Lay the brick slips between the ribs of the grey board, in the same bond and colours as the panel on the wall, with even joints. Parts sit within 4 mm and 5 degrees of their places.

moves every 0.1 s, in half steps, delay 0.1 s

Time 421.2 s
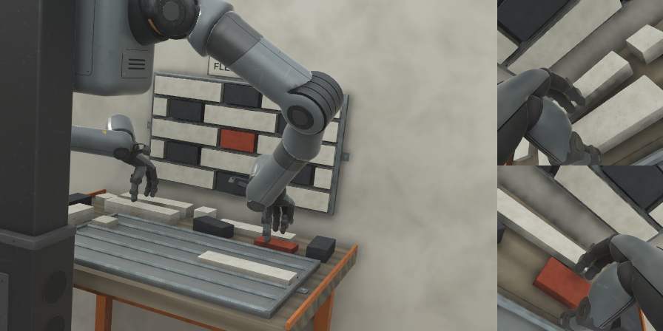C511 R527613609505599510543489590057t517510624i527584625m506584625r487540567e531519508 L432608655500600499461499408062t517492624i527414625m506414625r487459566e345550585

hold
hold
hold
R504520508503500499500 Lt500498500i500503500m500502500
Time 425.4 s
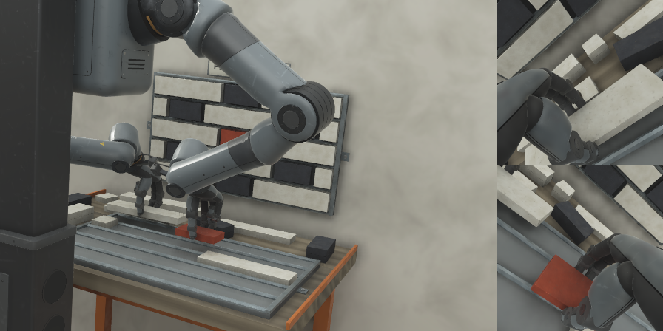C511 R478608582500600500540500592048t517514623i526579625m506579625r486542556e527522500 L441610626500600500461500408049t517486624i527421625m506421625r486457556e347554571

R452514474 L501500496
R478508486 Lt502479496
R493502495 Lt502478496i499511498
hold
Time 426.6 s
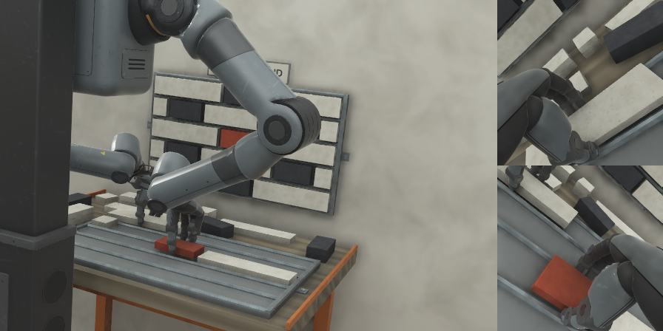C511 R470616577498600500538501593048t517514623i526579625m506579625r486543556e521529498 L441616625499600500460499408049t517486624i526421625m506421625r486457556e349554570

hold
hold
hold
R500502500t501511499i500495500m500495499 L500500500t501489499i500505500m500506499
Rt501500500i500499500m500499500 L500502500t499500500i500501500m500501500
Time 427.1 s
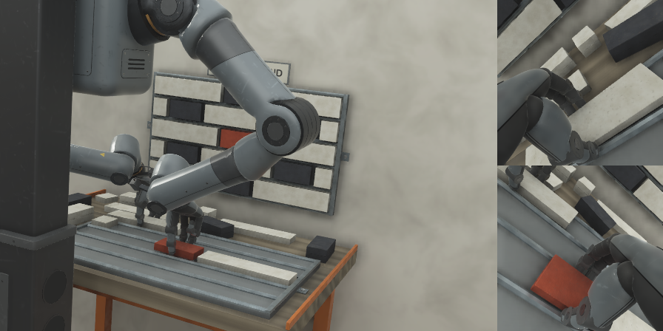C511 R469617577498600500538501593048t517514623i526579625m506579625r486543556e521529499 L441616625499600500460500408049t517486624i526421625m506421625r486457556e349554570

Rt500499500i500501500m500501500 Lt500501500i500499500m500499500
R498496499t500499500i500502500m500502500 L498494499t500501500i500498500m500498500
R500484500t500499500i500502500m500503500 L498478499t500501500i500497500m500497500
R501472503t500498500i500503500m500503500 L494462506t500502500i500497500m500497500
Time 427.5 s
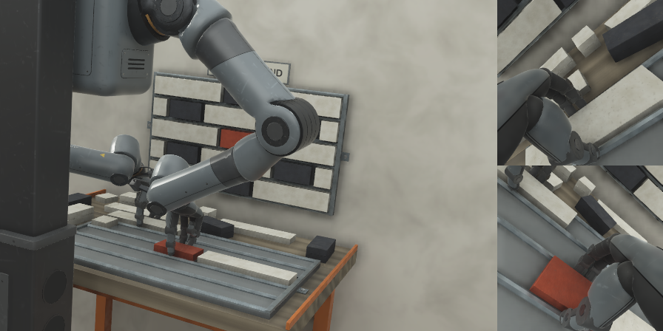C511 R469617577498600500538501593052t517511624i527581625m506580625r486543556e521529499 L441616625499600500460500408053t516488624i527419625m506419625r486457556e349554570

R508464520500502500500t500497500m500503500r500499502 L479456529500502500500t500503500r500501503e478492520
R513462541500504500500t500498500r500498506e513496524 L463460555500504500500t500502500r500501505
R517466564500508500500m500501500r500497507e510506538 L446468580500506500500r500500506
R523472583501512498500t500501500r500498506e502518547 L436478594498508499500r500501506
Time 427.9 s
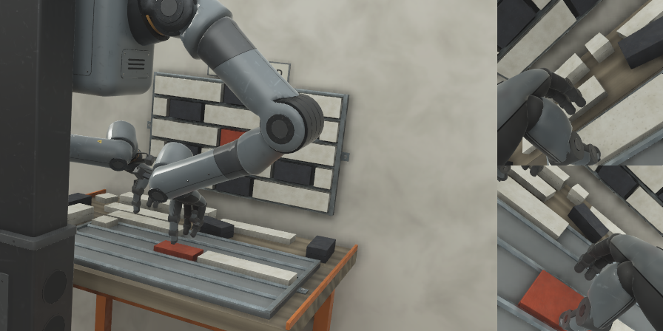C511 R471610581497600500539501592058t517509624i527583625m506583625r487542559e523528500 L437607631499600500459500409057t516490624i527417625m506417625r487458559e344552574

R527480590501514498500r500499505e494524553 L434486600498508499500t501499500r500501505
R527486590499514497500r500500503e490526558 L434492602500510500500
R528492589498516499500e487528561 L432498599500510500500r500501502
R528498589501518498500e483526564 L432502599501510498500
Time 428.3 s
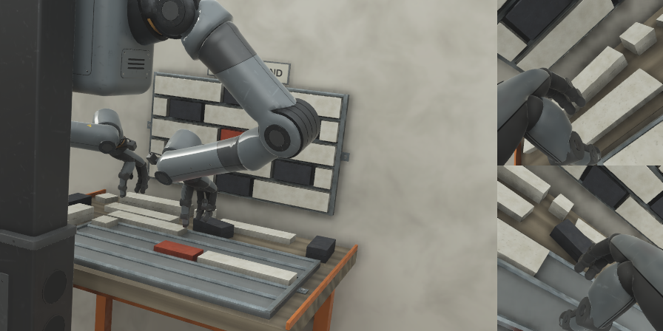C511 R476605600499600500548501588057t517510624i527583625m506584625r487540566e522532512 L423604652499600500453499412057t517490624i527417625m506417625r487459565e335546584

R529502591501518498500 L432504599501510498500
R527506590501516498500 L432510599500508500500
R524510581501512498500 L436516594500508500500
R522512568501508498500 L442518585500506500500
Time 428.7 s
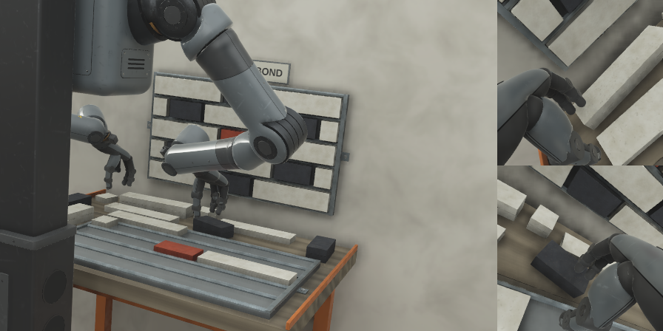C511 R482606620499600499559501581057t517510624i527583625m506584625r487540566e517538526 L408606673500600500446500416057t517490624i527417625m506417625r487460566e329538595

R516512550500506500500e489504543 L455516565502504501500
R511508534 L472514541
R505504515 L486508521
L494502504500500500500
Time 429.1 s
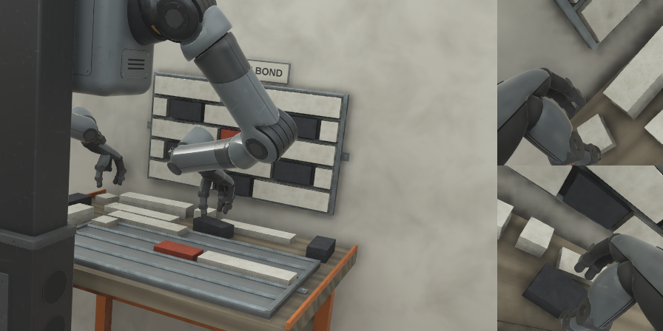C511 R486608632500600499563501578057t517510624i527583625m506584625r487540566e514539535 L398609688500600500443500418057t517490624i527417625m506417625r487460566e330533603

hold
hold
L500524500
R502502501500502500500 L500546500
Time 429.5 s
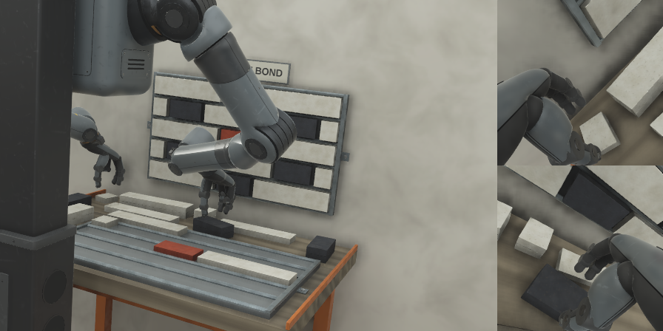C511 R486608632500600499563501578057t517510624i527583625m506584625r487540566e514539536 L397609689500600500443500418057t517490624i527417625m506417625r487460566e330533603

R502516501 L503548499
R500532500 L502536501
R498536499 L500522500
R501530498 L498510499
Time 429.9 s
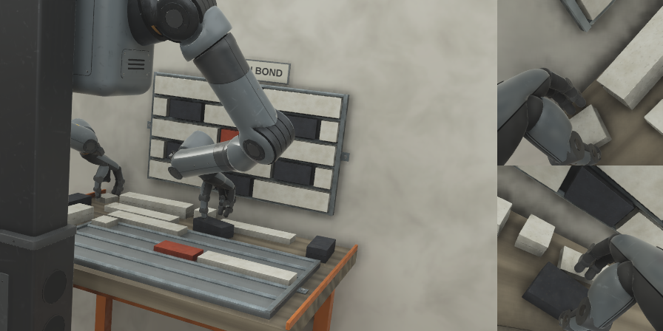C511 R486612632499600499564501577057t517510624i527583625m506584625r487540566e513540536 L397619689500600500443500418057t517490624i527417625m506417625r487460566e335536603

R500516500
R500506500
hold
hold
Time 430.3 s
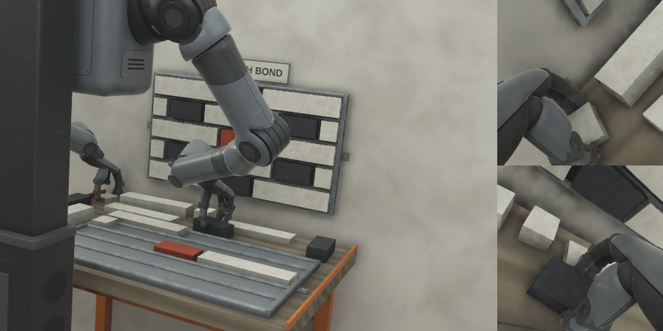C511 R486616632500600499563501577057t517510624i527583625m506584625r487540566e511541536 L397620689500600500443500418057t517490624i527417625m506417625r487460566e336536603

Rt500503500i500497500m500497500 L500502500t500498500i500503500m500503500
R500502500t500505500i500495500m500495500 Lt500496500i500505500m500505500
Rm500495500 Lt500496500m500505500
Rt499500500i500495500m500495500 L500500500t500496500i500505500m500506500
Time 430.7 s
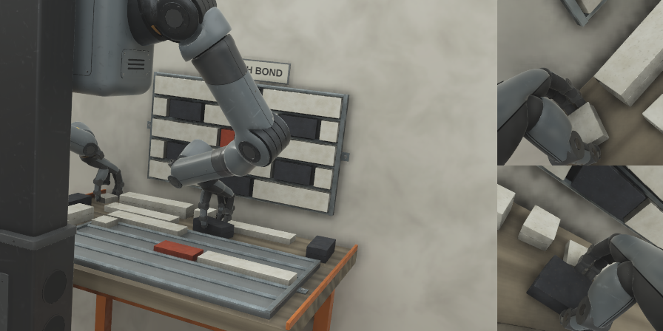C511 R486616632500600499564501577052t517512624i527581625m506581625r487540566e511541536 L397620689500600500443500418052t517488624i527419625m506419625r487460566e336536603

Rt500506500i500497500m500497500 Lt500494500i500503500m500503499
Rt501520497i499491499m500492498r500500498 Lt501480497i499508499m500508497r500500498
Rt503534493i499486498m500487496r500500497 Lt502468493i499514498m500514496r500500497
Rt503535491i499484497m500485495 Lt503465491i499516497m500516495
Ri499483497m500483495r500500497 Li499518497m500518496r500500497
R501496498t503531493i499484497m500484496r500500497 L501494498t503469493i499517497m500517496r500500497
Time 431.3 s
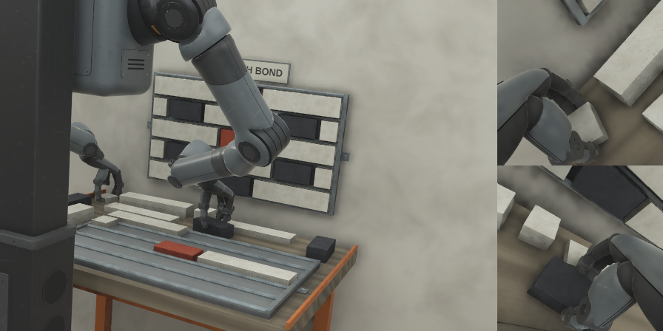C511 R486616632500600499563501577048t517514624i526579625m506579625r487540564e511541536 L397620689500600500443500418048t517485624i526421625m506421624r487460564e336536603

R502480494t503528494i499485498m500485497 L501480492t502472494i499515497m500515496
R504466484500498500500t503525495i499487498m500487497r500500497 L499464478t502476495i499513498m500513497r500500497
R508458454501496498500t502522496i499489498m500489497e534480459 L501456443t502479496i499511498m500511497
R513458422503494499500t502519497i499490499m500490498r500501497e543470433 L501454409500496500500t502482497i499509499m500510498r500499497
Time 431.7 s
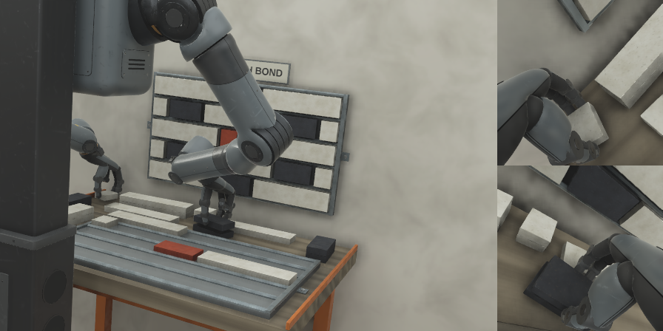C511 R486613631499600499563501578048t516514624i526579625m506579625r487540561e513540534 L397617687500600500443500418048t516486624i526421625m506421625r487460561e332536601

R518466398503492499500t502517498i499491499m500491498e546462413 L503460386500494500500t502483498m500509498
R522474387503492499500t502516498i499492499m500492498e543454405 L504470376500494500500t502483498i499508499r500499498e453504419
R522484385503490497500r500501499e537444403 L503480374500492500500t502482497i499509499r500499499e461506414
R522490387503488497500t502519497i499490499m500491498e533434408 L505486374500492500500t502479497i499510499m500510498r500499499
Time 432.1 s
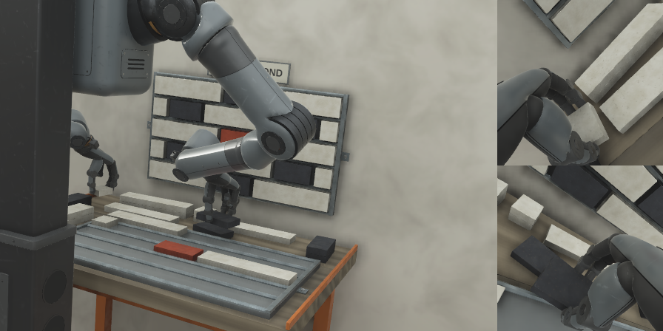C511 R490606610501600501559499581049t517514624i526579625m506579625r487541558e523532516 L398608664500600500446500416049t517487624i526421625m506421625r487459558e321537585

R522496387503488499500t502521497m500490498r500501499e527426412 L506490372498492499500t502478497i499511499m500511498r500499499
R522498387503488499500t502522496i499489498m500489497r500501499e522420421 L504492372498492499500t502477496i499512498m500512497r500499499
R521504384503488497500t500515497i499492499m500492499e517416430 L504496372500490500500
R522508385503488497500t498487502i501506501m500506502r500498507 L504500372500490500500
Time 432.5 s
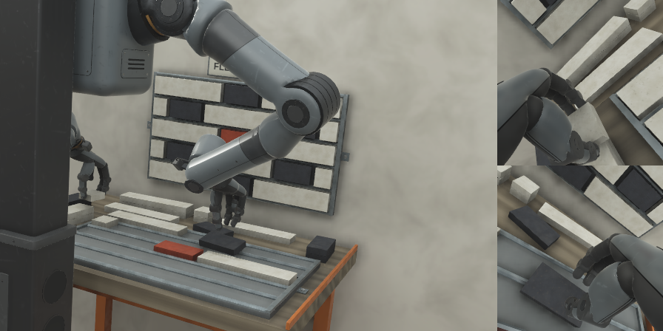C511 R495604586502600504551495586023t519531621i526570624m506570623r486542557e529516497 L399605637500600500452500412049t517486624i526421625m506421625r486458556e316538564

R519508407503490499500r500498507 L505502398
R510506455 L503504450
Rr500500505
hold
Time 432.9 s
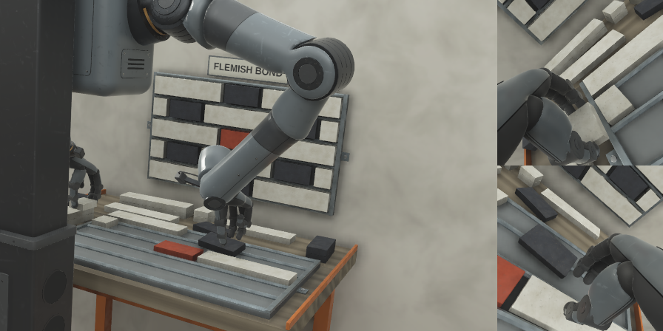C511 R499605567504600507545492589039t517520623i526575625m506575625r487541563e530503488 L400605615501600501456501410048t517486624i526422625m506422625r486457556e316536546

R499500508500500500500t500497500i500502500m500502500 L500500500
R495500513t500492500i501508500m500508500 L500496483
R492500529504502499500 L501494462500498500500
R488500551507506498500 L502502435500496500500
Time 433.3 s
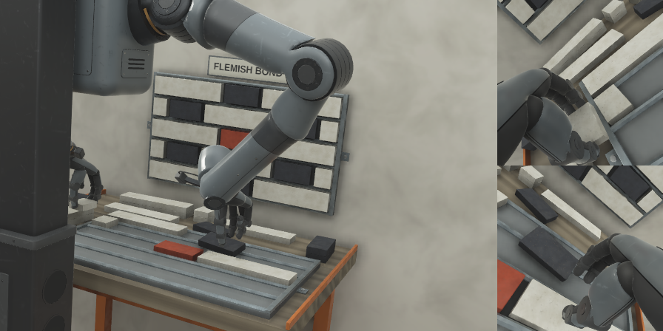C511 R499605569503600507545492589046t517516623i526578625m506578625r487541566e530504488 L400605615500600500456500410048t517486624i526422625m506421625r486457556e316536545

R484502569510508497500 L503510416500494500500
R482506574510508497500 L502516411500494500500
R484510567509508499500 L502520418498496499500e509476439
R489512549 L502520437e506482460
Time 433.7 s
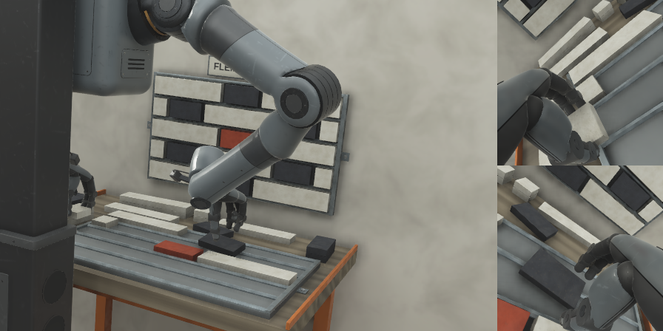C511 R495606583505599513549486586056t517511623i527584625m506584625r487541566e527517492 L401607598501600500459500409048t517486624i526422625m506421625r486457556e318532531

R491512531503502499500 L502516460500498500500e507490475
R495508515 L500508481
L499502496
hold
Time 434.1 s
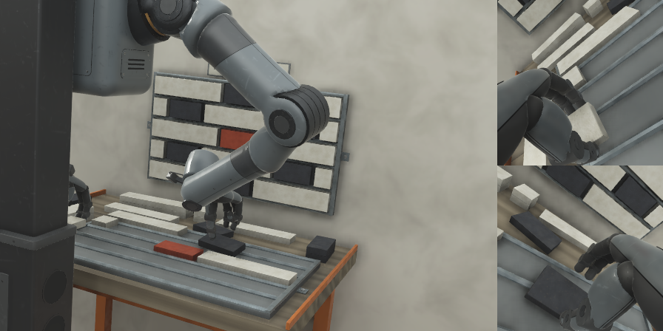C511 R493608590506599515552484584056t517511623i527584625m506584625r487541566e524524496 L401610589501600500461500408048t517486624i526422625m506421625r486457556e319529525

hold
L501512503
R502502501 L503524503
R501516503 L504524501
R502532507e493516512 L500518500
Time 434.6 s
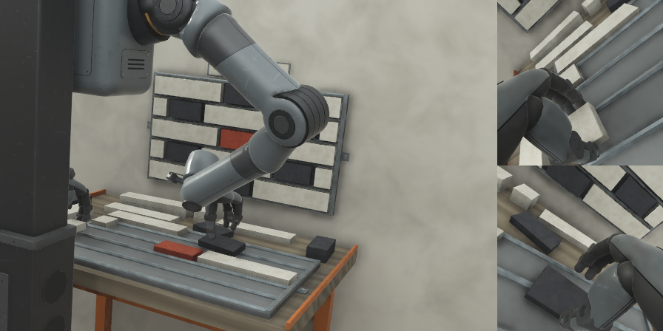C511 R494609590506599516551483584056t517511623i527584625m506584625r487541566e524524496 L401613589501600500460500408048t517486624i526422625m506421625r486457556e320530525

R502536507e493516514 L500512500
R502528507 L500508500
R499516502
R500506500
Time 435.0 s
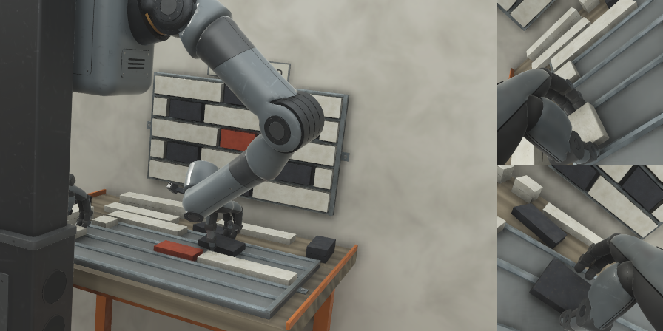C511 R494615592506599516552483584057t517510623i527584625m506584625r487541566e522528499 L401616589501600500460500408048t517487624i526422624m506422624r486457556e321531525

hold
hold
Rt500505500i500497500m500497500 L500502500t502482497i499508499m500508498
R500502500t500507500i500495500m500495500 L502502501t500494500i500503500m500503500
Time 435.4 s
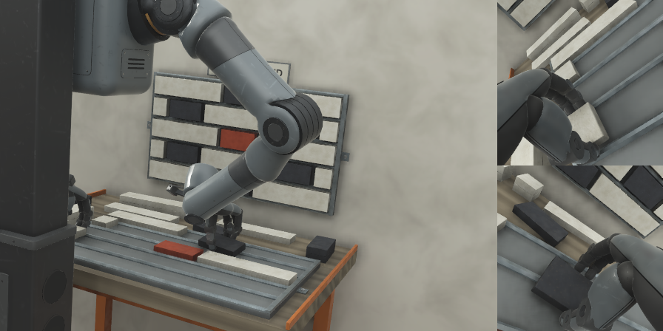C511 R494616592506599516552483584057t517510623i527584625m506584625r487541566e522528499 L401616589501600500461500408048t517487624i526422624m506422624r486457556e321531525

Rt500502500m500495500 Lt500501500i500499500m500499500
Ri500499500m500495500 L501496503t500501500i500498500m500498500
Rt501507500i500497500m500497499 L499482504t500501500i500498500m500498500
Rt502522497i499491499m500492498r500500498 L495466513499498502500t500501500i500497500m500497500
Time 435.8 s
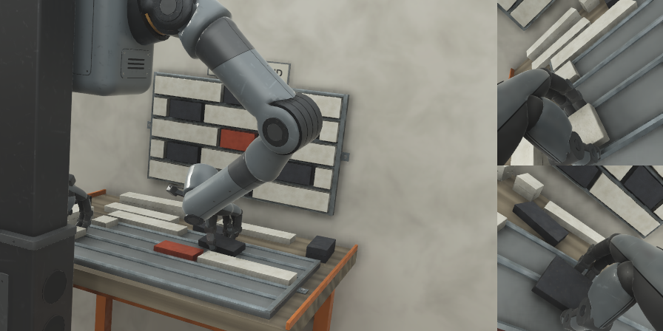C511 R494616592506599516552483584052t516511623i527580625m506579625r487541566e522528499 L401616589501600500461500408053t517490624i527421625m506420624r486457556e322531525

Rt503534493i499485498m500487496r500500497 L487458542499482502500t500503500i500497500m500497500
Rt503535491i499484497m500485496 L479456571500466500500t500502500i500497500m500497500r500500501
Ri499482497m500483495r500500497 L473466586500452500500t500501500r500501505e535530502
R502496501t503532492i499483497m500484496r500500497 L472478590500444500500t500499500r500503506
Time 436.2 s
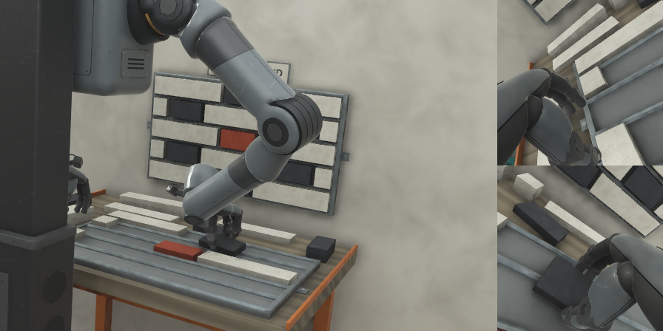C511 R494616592506599516552483584048t516515623i527580625m506579625r487541564e522528499 L398607600500600500477500403058t517492624i527417625m506417624r486457557e322532525

R501482496t503529493i499485497m500485496 L475484587500440500500r500502507
R502468488t503526495i499487498m500487497r500500497 L477490581500440500500r500501505
R508460460500498500500t502523496i499488499m500489498 L477494577499440502500t500499500r500500504e577550528
R514458431498496499500t502520497i499490499m500490498r500501497 L475496574499440502500e554548558
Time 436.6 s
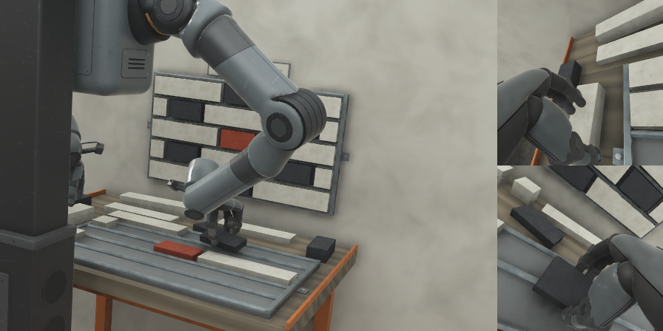C511 R494612590506599516551484584048t516515624i527580624m506579625r487541560e523526497 L392604619501600499522499402058t517491624i527417625m506417624r487460564e337542527

R518468409496492501500t502518497m500491498 L477498575502440501500r500500502e535544581
R520484399494490500500t502517497i499491499r500501498 L477500577502440501500e531538590
R522496393494490500500t502518497r500501498 L475502580500440500500e527532601
R522502393493490502500t502520497i499489499m500490498 L474506584499440502500e530524606
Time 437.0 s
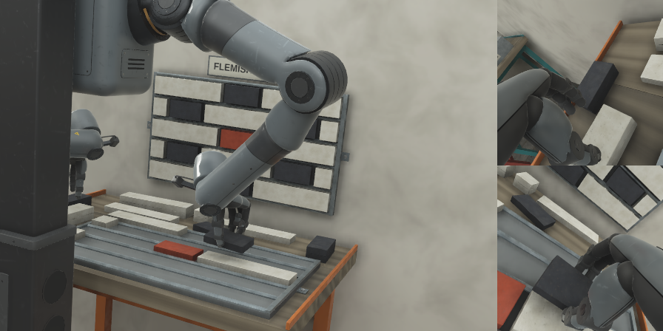C511 R499606569506599513546486588049t516514623i527580625m506580625r487542557e528509488 L387604635501600500563499422057t517491624i527417625m506417624r487460567e346551542

R521510401493490502500t502523496i499488498m500489497r500501499 L474510590501444503500e531516609
R519516411496492501500m500488497 L474512590502450501500e536508600
R514516431497494501500 L478514573500462500500e527502580
R509512452t502524496 L484514550500476500500e511496559
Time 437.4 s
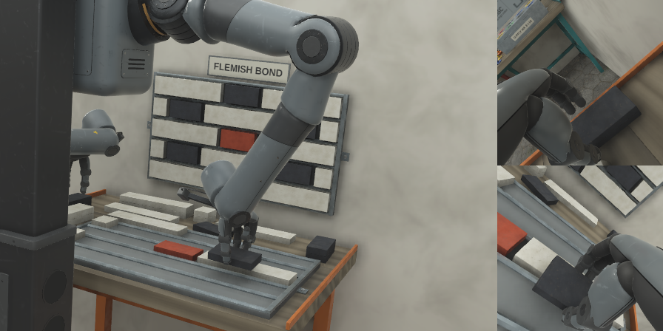C511 R503609548504599509540490591048t516514623i527579625m506579625r486543556e530494484 L381606655501600500588499453057t517491624i527417625m506417624r487460567e353555565

R504506476498500499500 L489508526e499496533
R500502494
hold
L500498500500500500500
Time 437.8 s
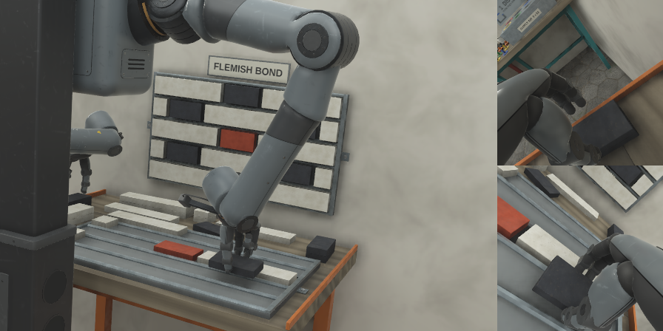C511 R504610544504600509540491591048t516514624i527579624m506579625r486543556e530492483 L379608659501600500592500460057t517491624i527417625m506417624r487460567e354555573

R500498500 L500500500
R500500500
R497510501500498500500
R496520501 L500502500
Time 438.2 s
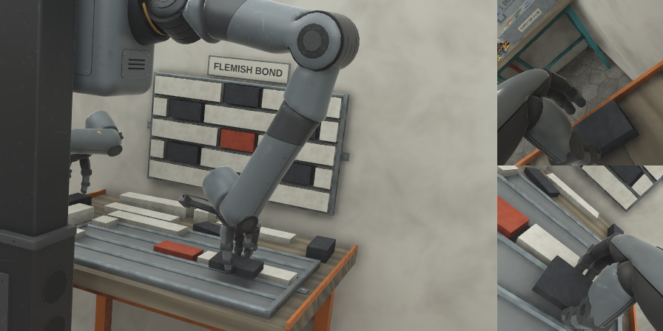C511 R504610544504600508539491591048t516514624i527579624m506579625r486543556e530492483 L379608659501600500592500460057t517491624i527417625m506417624r487460567e354555573

R496522501500498500500 L498518499
R498518499 L497532501
R500512500 L497536501
R500506500 L499530502
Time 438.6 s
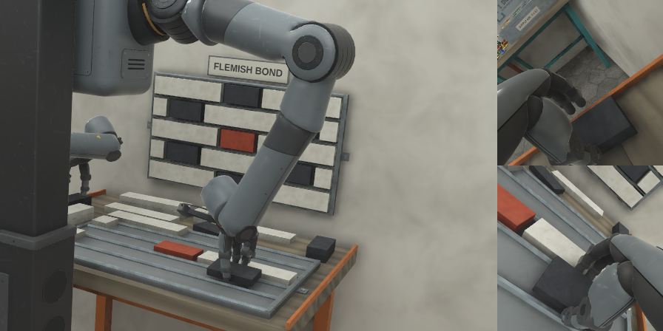C511 R503615544504600509538491592048t516514624i527579624m506579625r486543556e529497483 L379613659500600500592500460057t517491624i527417625m506417624r487460567e354555573

L500518500
hold
hold
R500500500t502518497i499491499m500492498 L500500500t500497500i500503500m500503500
Rt501506500i500497500m500497500 L500502500t500495500i500505500m500505500
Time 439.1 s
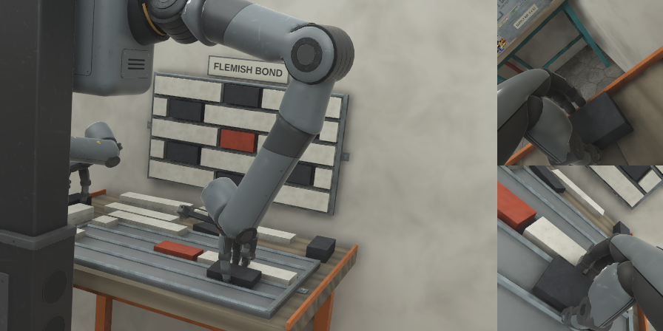C511 R503616544504600509538491592048t516514624i527579624m506579625r486543556e529498482 L379616659501600500592500460057t517491624i527417625m506417624r487460567e355555573

R500496500t500499500i500501500m500501500
R501488498t500499500i500501500m500501500 Lt500501500i500505500m500505500
R500478500t500499500i500502500m500502500 Lt500494500i500503500m500503500
R503470503t500498500i500502500m500502500 Lt501480497i499509499m500508498r500500497
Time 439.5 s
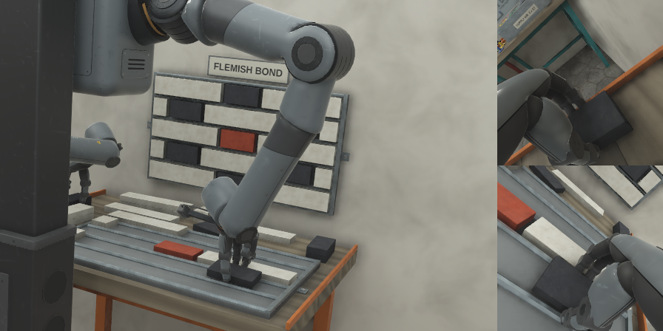C511 R504615544504600509538491592052t516512624i527581625m506581625r486543556e529497482 L379616659501600500592500460052t517489624i527421625m506420625r487460567e355555573

R514466516500506500500t500497500m500503500r500498504 Lt503466493i499513498m500513496
R527466531500512500500i500502500r500497506 Lt503465491i499516497m500515495r500500497
R540470548499522502500r500498507 Li499517497m500517496r500500497
R552474561499532502500r500499506e510496519 L500496500t503469493m500516496r500500497
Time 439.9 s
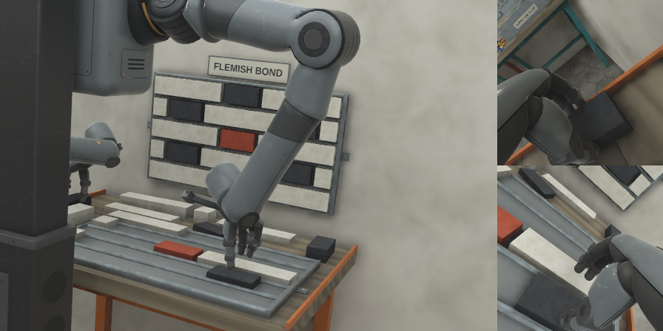C511 R506608547504600508542491590056t516510624i527583625m506583625r487541559e531491484 L379616659501600500592500460048t517486623i526422625m506421624r487460564e355555573

R555480566499540502500r500500505e510510520 L501480498t502472494i499515497m500514496r500500497
R555486566499544502500 L509464493500506500500t502475495i499513498m500513497r500500497
R554490562497546501500 L532456471502520501500t502479497i499511499m500511498
R552494557499546502500 L554456449502536501500t502482497i499510499m500509498r500499497e474502465
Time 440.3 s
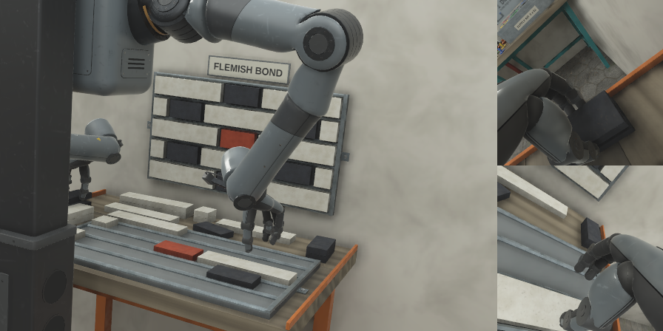C511 R518603561504600506566493575057t516510624i527583625m506584625r487540566e533492488 L380612659501600500591500458048t516486624i526422625m506421625r487460560e354555572

R551496554499546502500 L567466437504548501500t502484498i499509499e463498461
R550496556499546502500 L568478435504556501500t502485498i499508499m500508498e460494464
R545498557497544501500 L567488437504558501500t502484498r500499499e458490470
R545500557497544501500 L563494442504560501500t502481498i499510499m500509498e458488481
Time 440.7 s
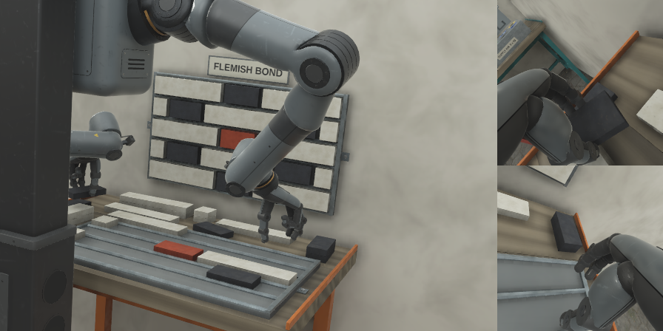C511 R529602574503600504588495548057t516510624i527583625m506584625r487540566e533502493 L393605646500600503572502430049t517487624i526421625m506421625r487459558e347554564

R548502556499546502500 L560498445504560501500t501479497i499511499m500510498r500499499e457486489
R550502556499546502500 L560500445502560501500t501478496i499511498m500511497r500499499e459486496
R550504556497546501500 L561502443502560501500e463486502
R552506561499546502500 L560504445504558501500e467486509
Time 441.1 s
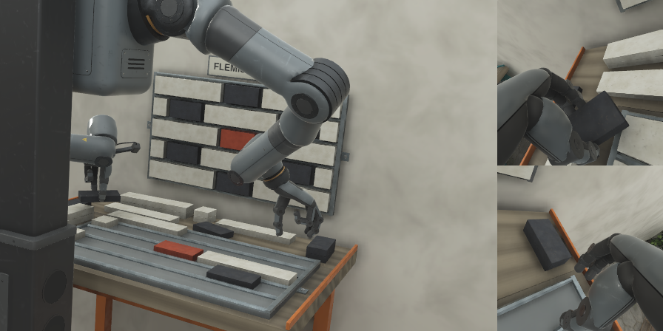C511 R539603586502600502599498515057t516510624i527583625m506584625r487540566e532514502 L407604634500600505534505406049t516487624i526422625m506421625r486458557e338551561

R555508565499544502500 L563506444504558501500
R557510565499542502500 L566508441504560501500
R550514561499536502500 L569514438503556499500
R545514552499528502500 L569516438503550499500
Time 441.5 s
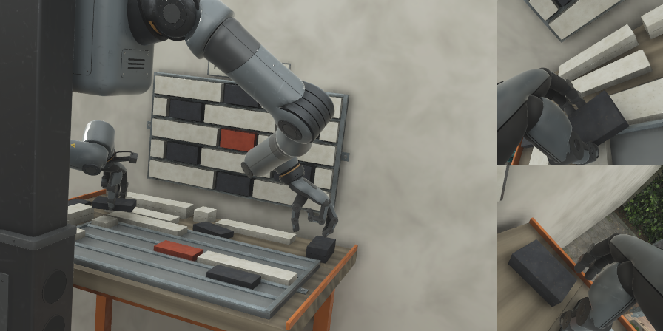C511 R551605600500600500598500482057t516510624i527583625m506584625r487540566e528526518 L421606621501600508490508401049t516487624i526422625m506422625r486457556e333549564

R533512537500518500500 L556516450502538501500e510504520
R523510525500510500500 L540514466500524500500
R511506510 L519508483
L506502494
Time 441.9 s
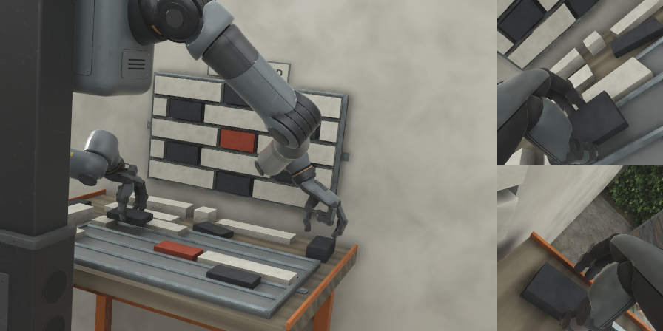C511 R559608609499600499594501466057t516510624i527583625m506584625r487540566e525530532 L433609610503600509462509408049t516487624i526422625m506422625r486457556e335550567

R501500498501500498500
Lt503478497
hold
hold
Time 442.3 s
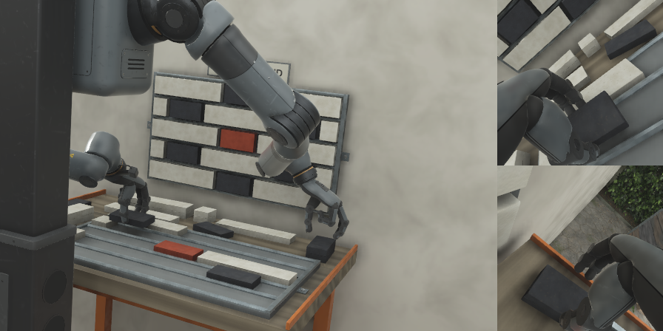C511 R559608609499600500594501466057t516510624i527583625m506584625r487540566e524530532 L434610609504600508461509408049t516487624i526422625m506422625r486457556e335550567

hold
R498498499 L498510499499504496500
R498502499 L498522499497508490500
R502516501e499500508 L497524501
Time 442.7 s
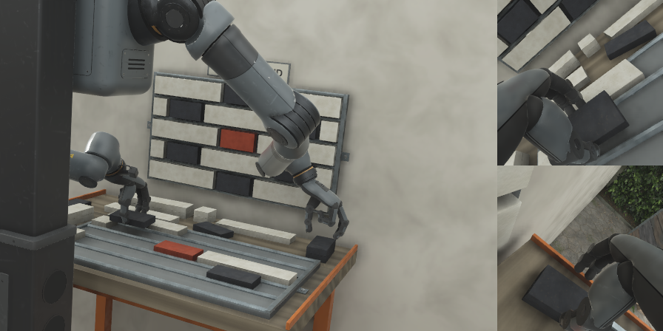C511 R559608609499600500594501466057t516510624i527583625m506584625r487540566e524530532 L434611609505600508460510409049t517487624i526422625m506422624r486457556e335550567

R504532501e495504515 L499518502t502477496
R502536501500502500500 L502510501
R500530500 L503504499
R500516500
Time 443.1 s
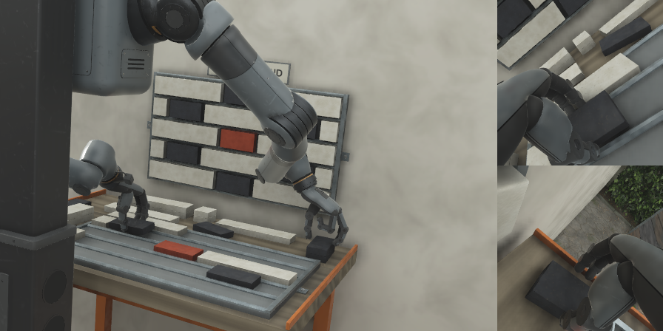C511 R559614609499600499594501466057t516510624i527583625m506584625r487540566e523531534 L434615609508599507458510410049t517487624i526422625m506422624r486457556e334549567

hold
hold
hold
R501502498t501503500i500497500m500497500 L500502500t501482497i499508499m500508498
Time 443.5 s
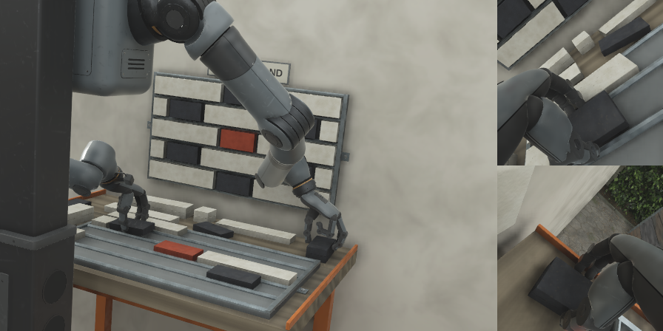C511 R559616609499600500594501465057t516510624i527583625m506584625r487540566e522532535 L434615609508599507458510410049t517487624i526422625m506422624r486457556e334549567

Rt501505500i500495500m500495500 Lt500494500i500503500m500503500
R500502500m500495500 L500496500t500501500i500499500m500499500
Rt500499500i500495500m500495500 L500486500t500501500i500499500m500499500
Rt500506500i500497500m500497499 L497472501t500501500i500498500m500498500
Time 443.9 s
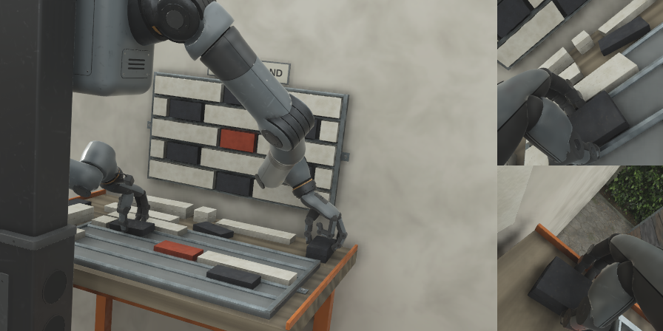C511 R560616609499600500594500465052t517512624i527580625m506580625r487540566e522532535 L434615609508599507458510410051t517488624i526421625m506421625r486457556e334549567

Rt501520497i499492499m500492498r500500498 L500462506t500502500i500498500m500498500
Rt502533493i499487498m500487496r500500497 L500460530503498499500i500496500m500496500r500501504e495496519
Rt503535491i499484497m500485495 L502462558507498498500r500503506
R500498500i499483497m500483496r500500497 L505472587511496498500r500503507
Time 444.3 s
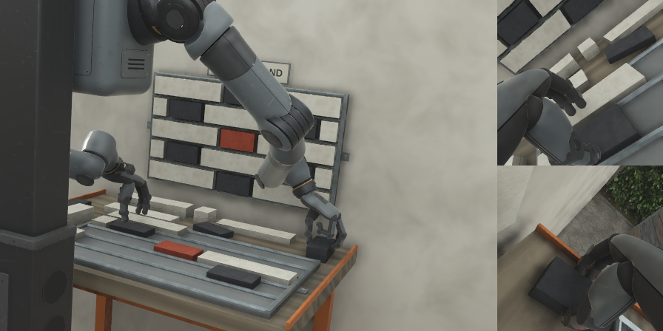C511 R559616609499600500594501465048t516514624i526579625m506579625r487540565e522532535 L434608612509599508459511410055t517490624i527419625m506419625r486457557e333549569

R500496500t503531493m500484496r500500497 L505484604516494497500t500499500r500501506
R500488500t503528494i499485497m500485496 L505496610518492496500t500499500r500500505e521500542
R500478500t503524495i499487498m500487497r500500497 L504504612519492494500e523498542
R500468500t502521497i499489499m500489498 L504510612521494495500e529500538
